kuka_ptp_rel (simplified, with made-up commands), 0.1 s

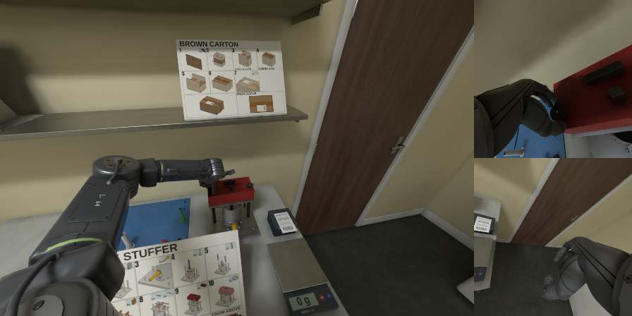R joints 128 68 -108 118 82 -75 51, 492 -269 509, 0 0 -100, 100 0 0, 17, tips 14 19 90, 14 60 91, 5 37 63, -9 34 55, -18 33 50. L joints 88 58 -108 85 52 -74 102, 570 440 258, 0 0 -100, -46 -89 0, 37, tips 13 -15 104, 20 -64 105, 5 -64 105, -8 -33 55, -18 -33 51. Torso joints 892. Base. Head 30 31. Camera 131 45 785, 74 43 -52, 50 -87 0

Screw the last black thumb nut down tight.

R: PTP_REL {A1 0.04, A2 0.01, A3 0.02, A4 0.07, A5 0.00, A6 -0.05, A7 0.06}
R: GRIP(16.4)
L: PTP_REL {A1 0.01, A2 0.07, A3 0.01, A4 0.07, A5 -0.02, A6 0.00, A7 0.01}
L: GRIP(34.0)
L: SET_thumb({thumb_x -0.1, thumb_y -2.3, thumb_z 0.0})
L: SET_index({index_x 0.0, index_y 2.7, index_z -0.2})
L: SET_middle({middle_x 0.0, middle_y 1.9, middle_z 0.0})
